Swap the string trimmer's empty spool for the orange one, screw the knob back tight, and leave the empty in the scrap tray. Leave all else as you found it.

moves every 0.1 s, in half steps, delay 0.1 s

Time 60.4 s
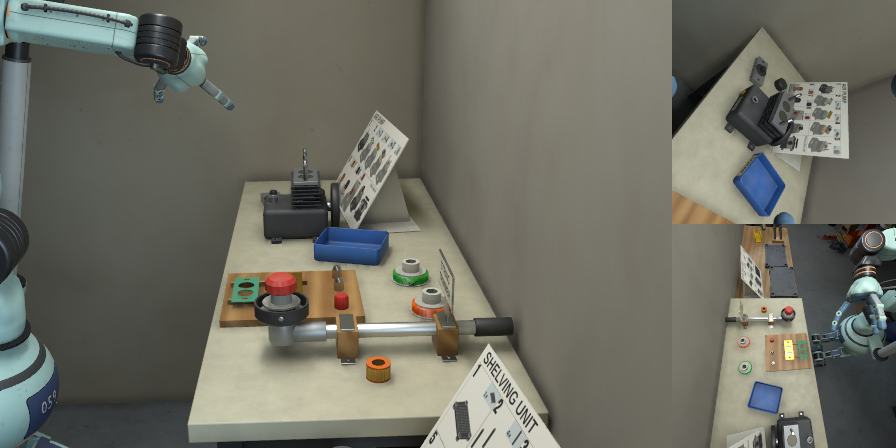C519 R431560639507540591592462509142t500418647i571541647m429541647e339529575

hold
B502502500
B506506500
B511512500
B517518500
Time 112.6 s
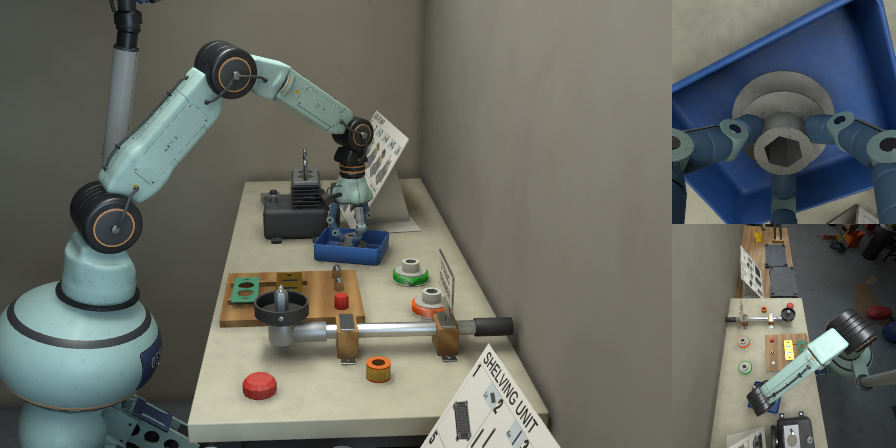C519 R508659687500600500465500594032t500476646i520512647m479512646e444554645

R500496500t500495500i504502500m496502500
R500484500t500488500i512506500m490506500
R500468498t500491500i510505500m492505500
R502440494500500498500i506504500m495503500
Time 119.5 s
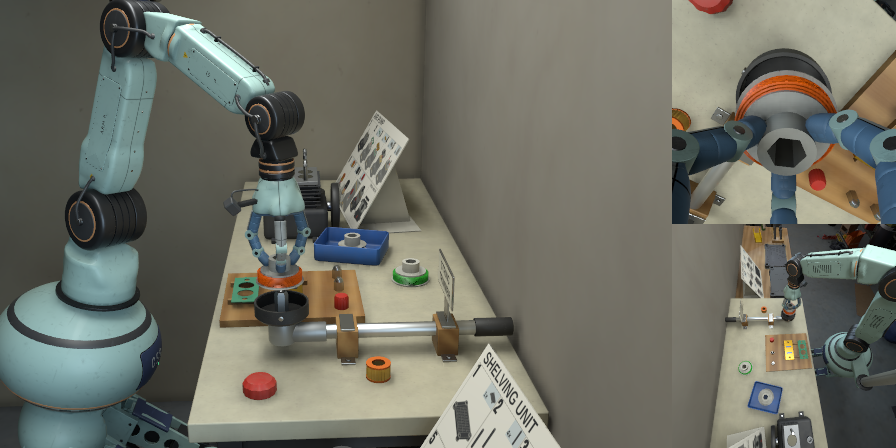C519 R475625565500600500486500599031t500479646i521512646m479512647e409532614

hold
R500502500
R500510500500496500500
R500518498500492500500
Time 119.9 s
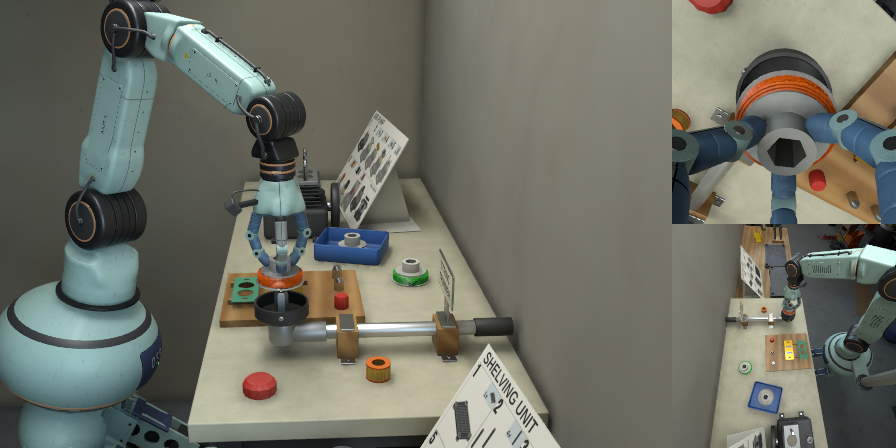C519 R475626565500600500485500599031t500479646i521512646m479512647e410532614

R500522498500492500500i481487490m521490489
R500520500
R502518500
R500516500
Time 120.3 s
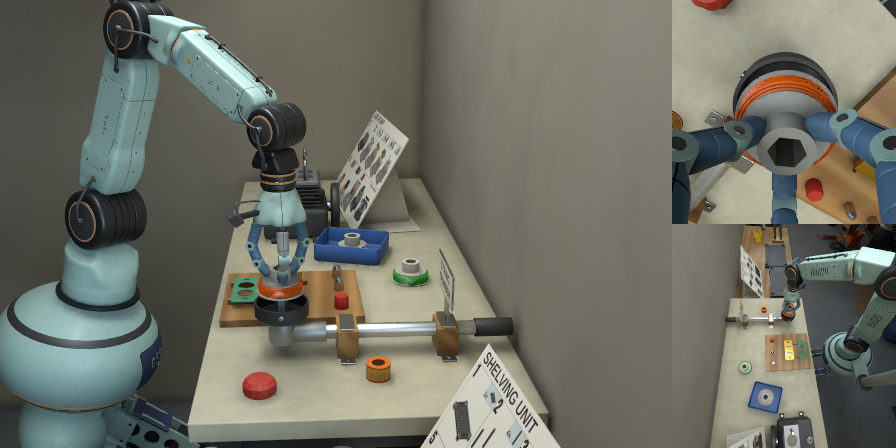C519 R475630565500600500481500598031t500479646i522512646m480512646e411533613

R500510500
hold
hold
R500510500
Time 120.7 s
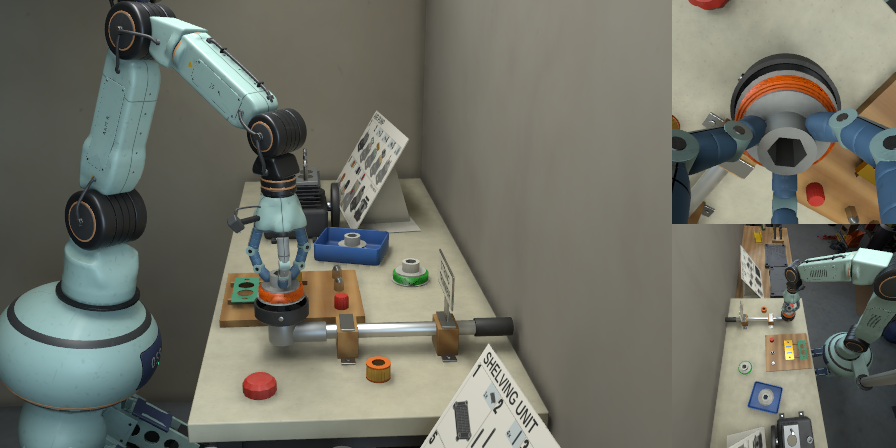C519 R475632565500600500481500598031t500479646i522512646m480512646e412533613

R500520500
R500528500
R500534500
R500528500
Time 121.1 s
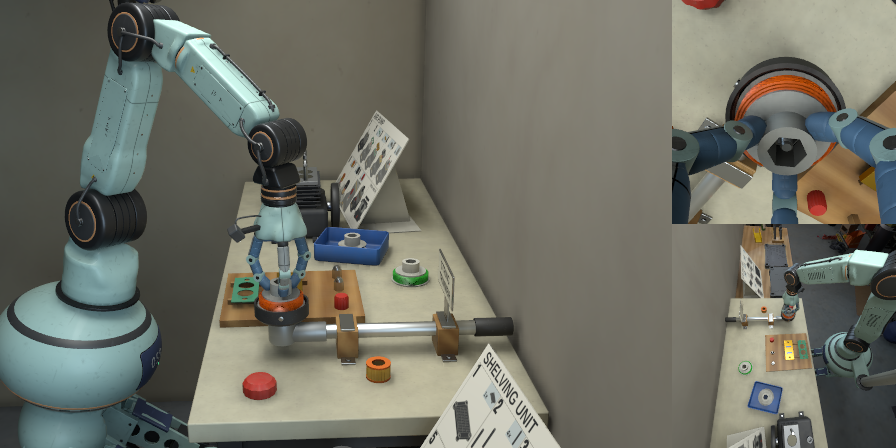C519 R475636565500600500481500598031t500479646i522512646m480512646e413533612

R500518500
hold
Ri480489490m520488489
hold
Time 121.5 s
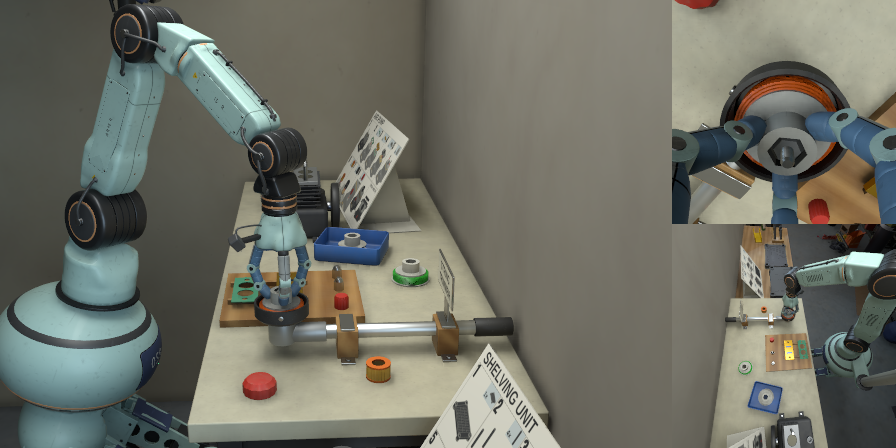C519 R475641565500600500481500598031t500479646i522512646m480512646e415534611

hold
Rt500508497i489494496m511494496
Rt500501500i500499500m501500500
R500500500t500498500i502501500m499501500
R500496500t500496500i503501500m497502500
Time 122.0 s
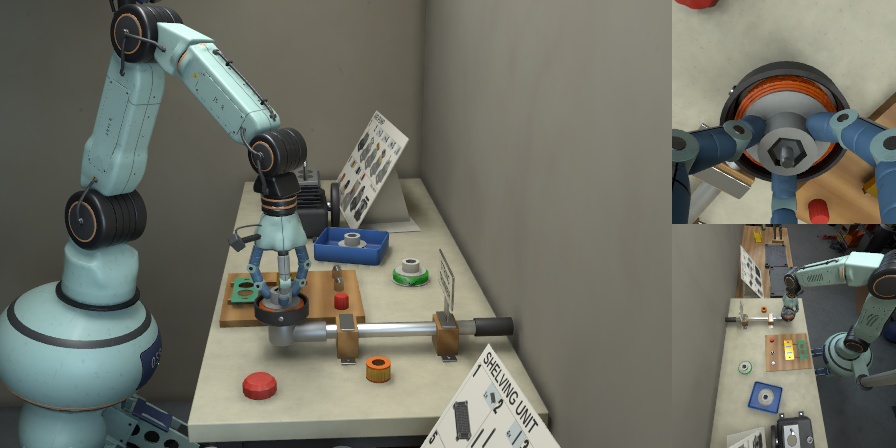C519 R475640565500600500481500598032t500478647i522513647m479512647e415534611

R500484500t500488500i508505500m492505500
R498470496t500480499i516509499m483509499
R495452480500496500500t500485500i511507500m487507500
R491442458500494500500
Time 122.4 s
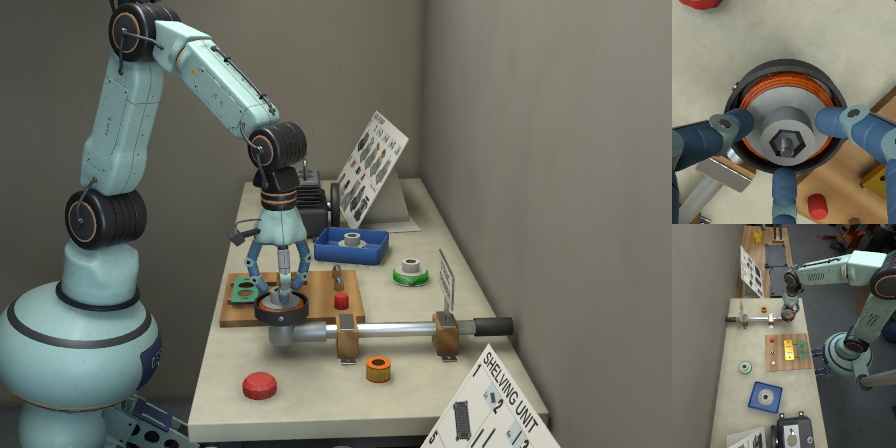C519 R475637565500600500481500598054t500465647i531517647m470517647e413533611

R486460432500490500500m498501500
R480484407500486500500
R479508399500486500500
R480526407500488500500
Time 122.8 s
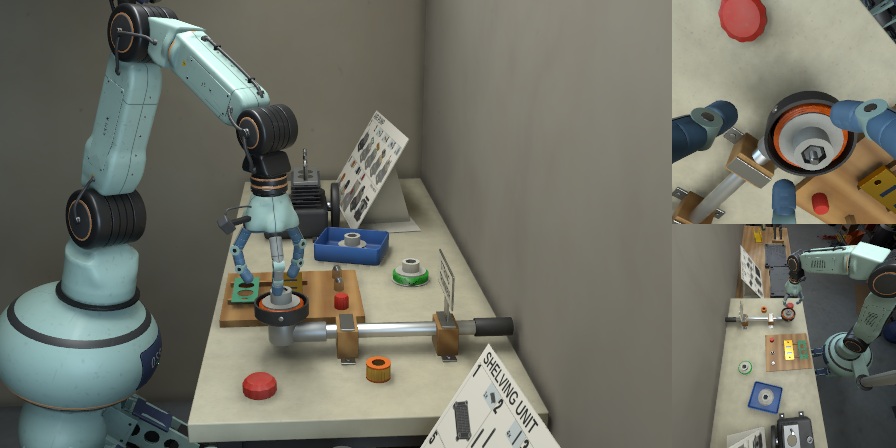C519 R472628553500600500475500597069t500458647i537521647m463521647e414534608

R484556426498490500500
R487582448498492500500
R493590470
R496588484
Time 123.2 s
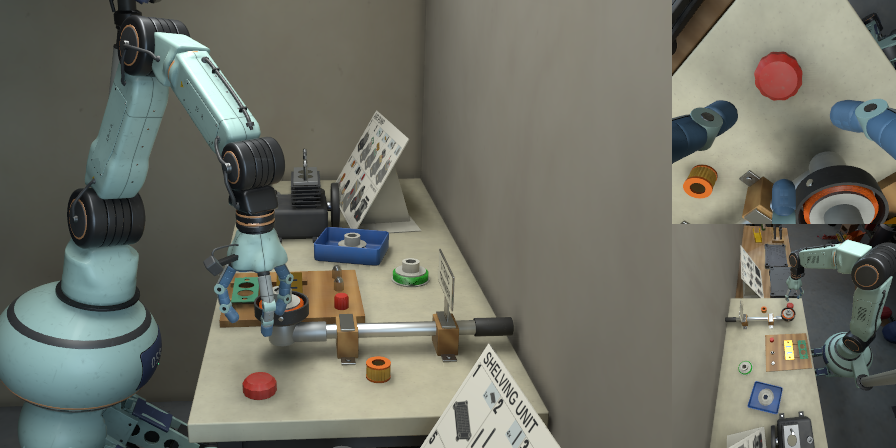C519 R468640534500600500466500594069t500458647i537521647m463521647e421539596

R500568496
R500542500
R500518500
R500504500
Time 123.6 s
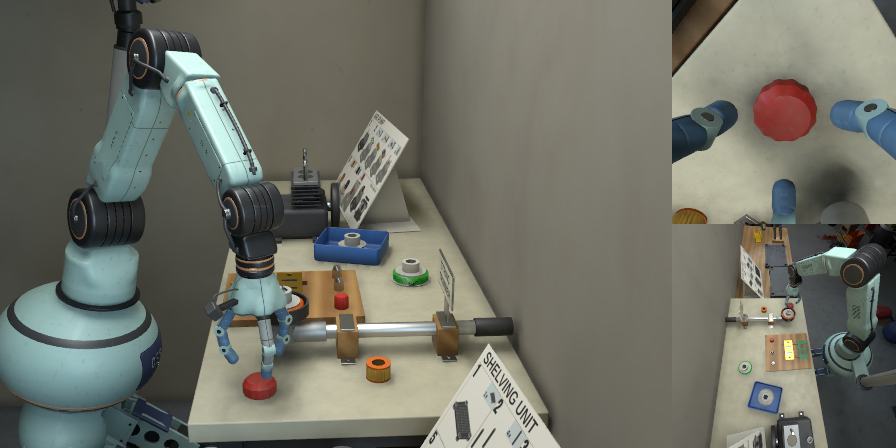C519 R468654532500600500465500594069t500458647i537521647m463521647e426543590

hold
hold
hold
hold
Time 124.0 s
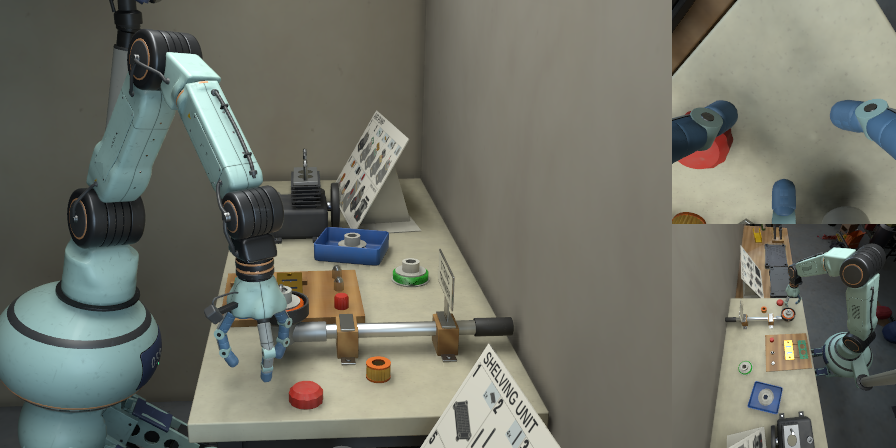C519 R467656532500600500466500594069t500458647i537521647m463521647e426543590

R502500500500504500500
R504500498500510500500
R506500496500520500500
R510498496500530500500
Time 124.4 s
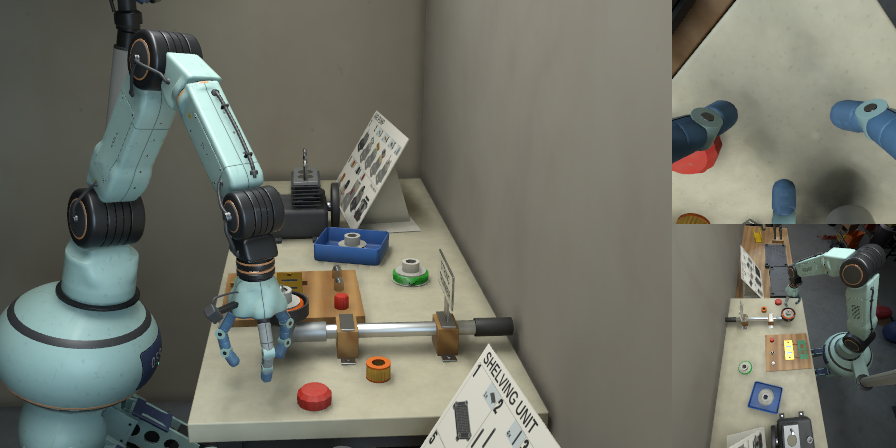C519 R468656531500600500469500595069t500458647i537521647m463521647e426543590

R512498496500534500500
R510500496500536500500
R512500494500538500500
R512500494500538500500
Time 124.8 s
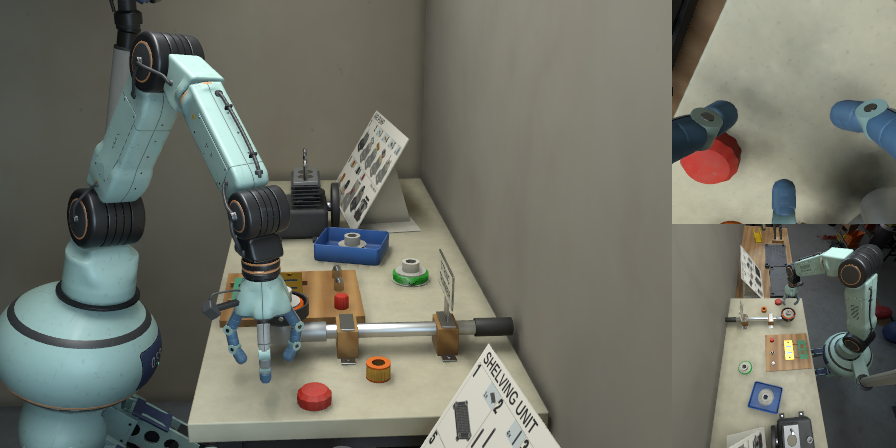C519 R470655530500600500494500600069t500458647i537521647m463521647e427544589

R512500496500538500500
R512498496500536500500
R512498494500536500500
R512498494500536500500
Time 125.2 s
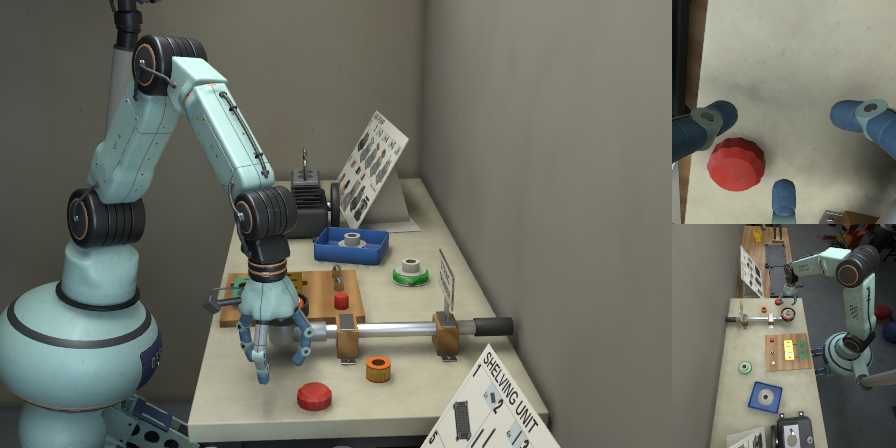C519 R473655529500600500522500597069t500458647i537521647m463521647e428545588

R512498496500536500500
R512500496500536500500
R512500494500536500500
R512498494500536500500
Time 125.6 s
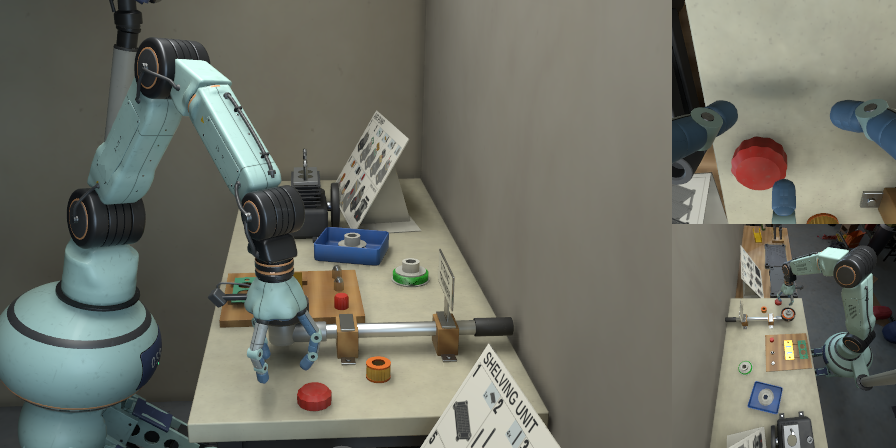C519 R475655529500600500546500589069t500458647i537521647m463521647e430547587

R510498496500536500500
R510500496500532500500
R508504496500524500500
R504508498500514500500
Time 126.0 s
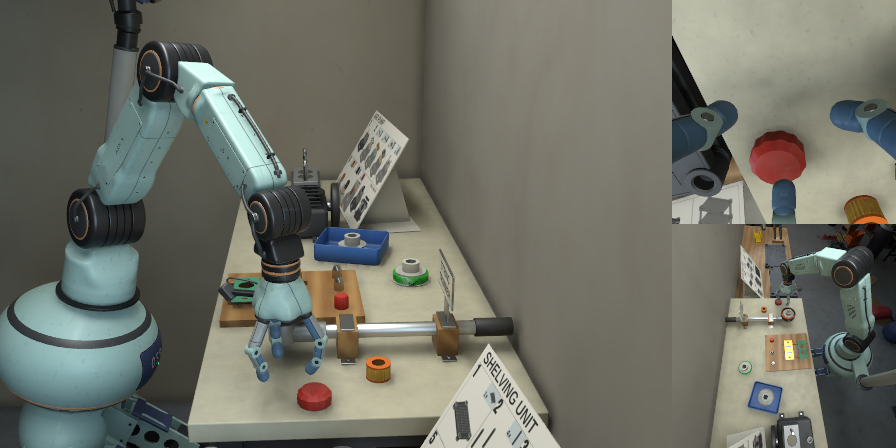C519 R478654527500600500570500571069t500458647i537521647m463521647e431548586

hold
hold
hold
R510498496500506500500
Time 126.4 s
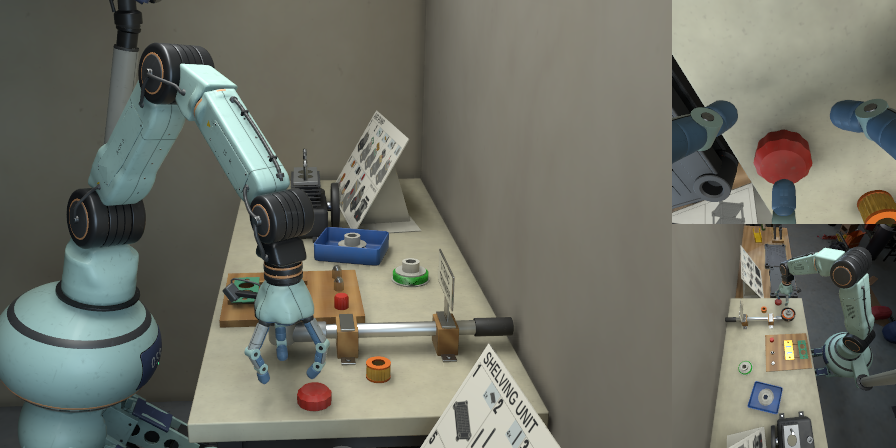C519 R479656527500600500575500566069t500458647i537521647m463521647e431548586

R522498491500512500500
R538498485500518500500
R548498483500524500500
R540500485500522500500
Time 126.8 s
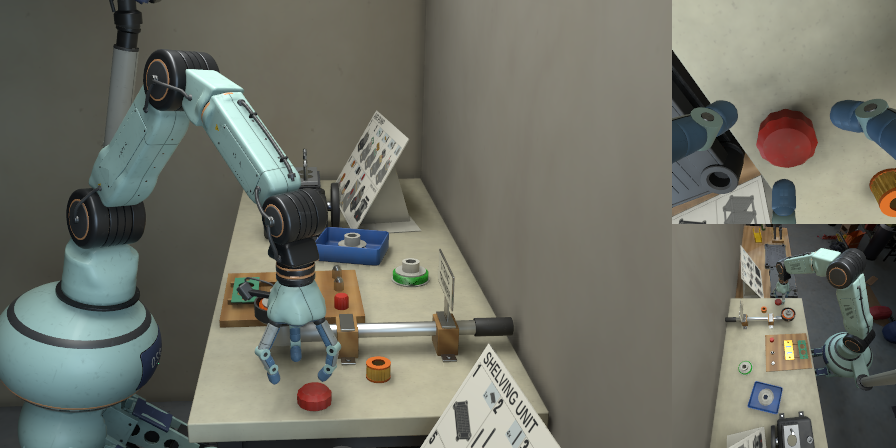C519 R483655525500600500580500560069t500458647i537521647m463521647e434551584

R524504491500514500500
R510504496
hold
hold
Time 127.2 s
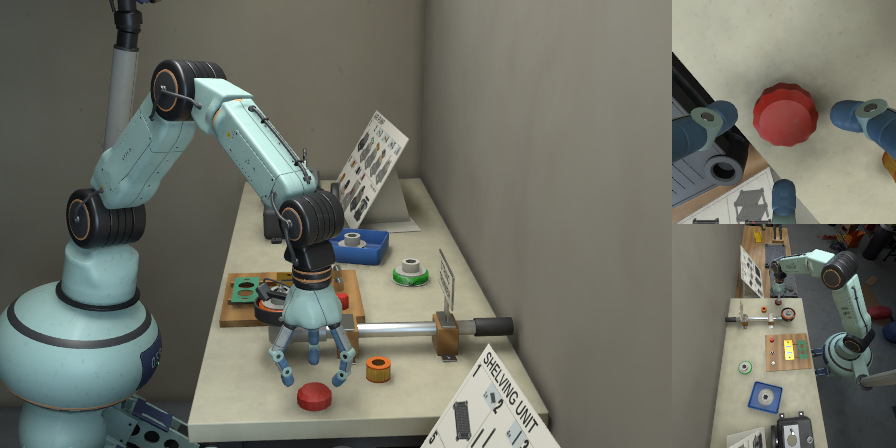C519 R490656523500600500586500550069t500458647i537521647m463521647e437555581

R500500500
R500502500
R500514500
R502526500
R502534500
R500536500t500505500i495497500m504498500
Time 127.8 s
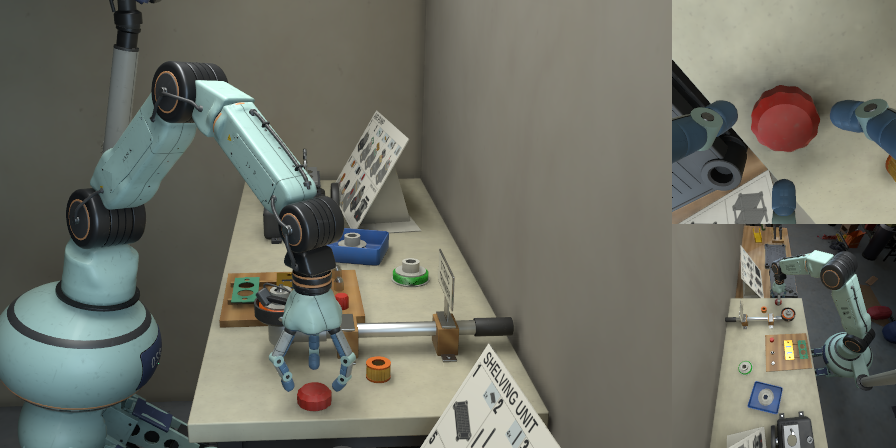C519 R490658523500600500586500551069t500458647i537521647m463521647e438556580

R500532500
R500524500t500505500m504497500
R500514500t500506500i495497500m504497500
Rt500506500i495497500m505497500
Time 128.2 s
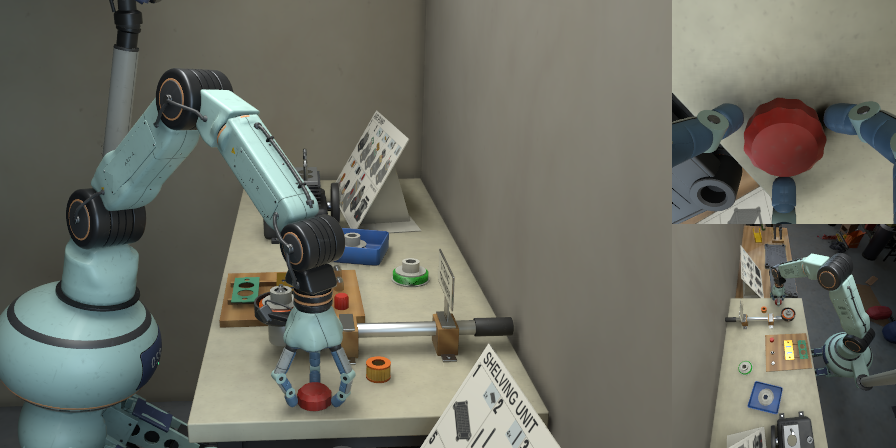C519 R490665523500600500586500551060t500462647i533519647m466519647e440558579

Rt500506500i495497500m505498500
Rt500506500i495497500m505498500
Rt500500499i500500499m505497500
Rt500506498i492495497m507495498
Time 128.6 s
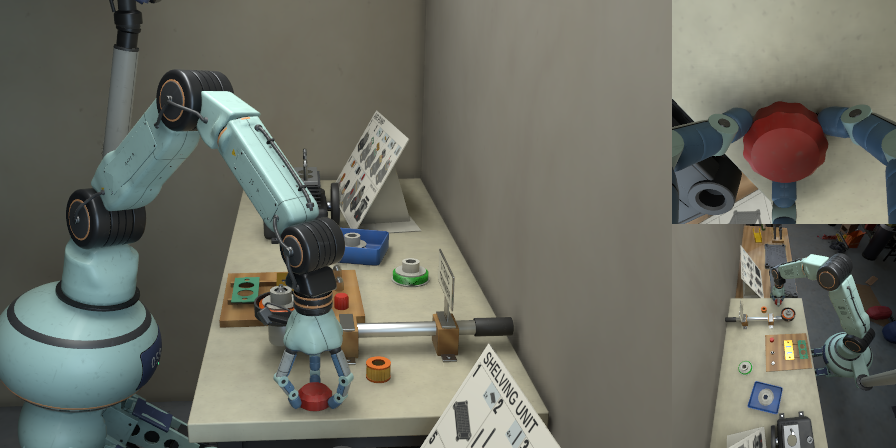C519 R490666523500600500586500551050t500468647i529517647m471517647e440558579

Rt500517493i479487490m520488491
Rt500527489i468482483m530483483
R500498500t500528487i466481481m532482481
R500486500
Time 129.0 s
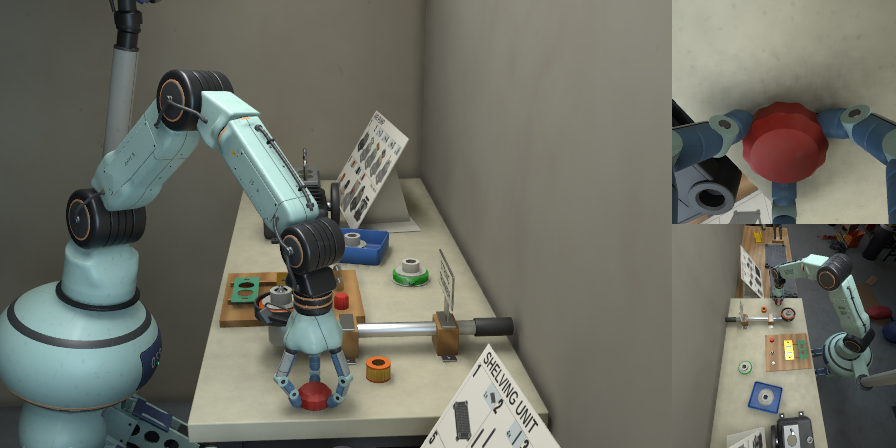C519 R490666523500600500586500551046t500470646i528516646m473516646e440558579

R500468500t500527488m531481482
R500442500i467480481
R500418500
R498404504500494500500
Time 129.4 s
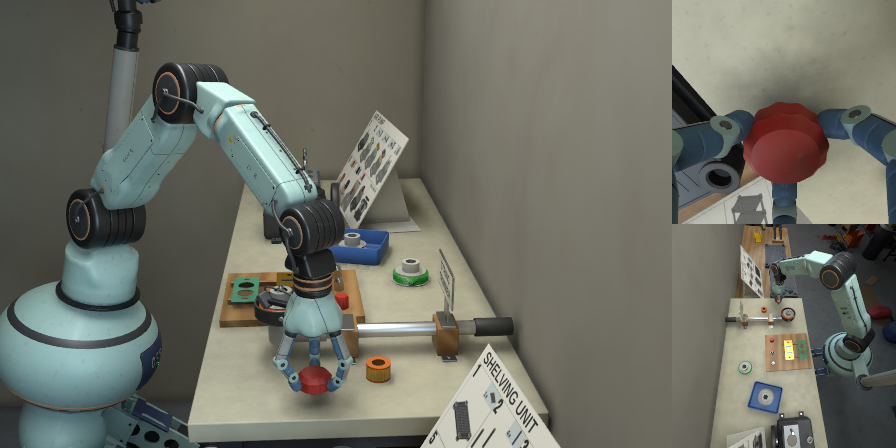C519 R490656523500600500586500551046t500470646i527516646m473516646e438556580

R496400512500488500500
R493410520500478500500
R491424528500468500500
R489444530500464500500
